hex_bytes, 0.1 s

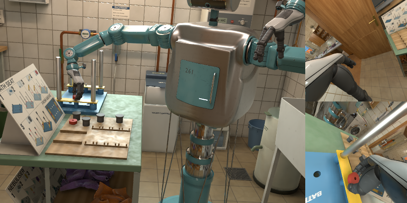R -366 525 1515, -11 99 -8, 57 0 -82, 31, tips 14 24 124, 21 70 125, 4 70 125. L 359 136 884, 0 100 0, 81 1 58, 96, tips 15 12 123, 21 -106 124, 4 -106 125. Base. Camera 610, 2 33 94, 100 -8 0

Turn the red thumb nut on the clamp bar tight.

80080080081189DAA9D6380C80B7FF7F67F27FD8007F27FF800800800800800800000800800800800800800800800800800800800
